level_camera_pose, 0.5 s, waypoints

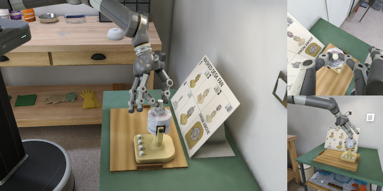R 75 538 802, 34 81 -48, -81 0 -58, 14, tips 0 -20 176, 30 106 170, 0 18 179, -30 107 170. Camera 797, 2 55 84, 100 -3 0
R519634450534581452419500442014t500500500i500500500m500500500r500500500

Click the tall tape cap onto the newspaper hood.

R519631451534581452419500442015t500499500i500502499m500501500r500502499
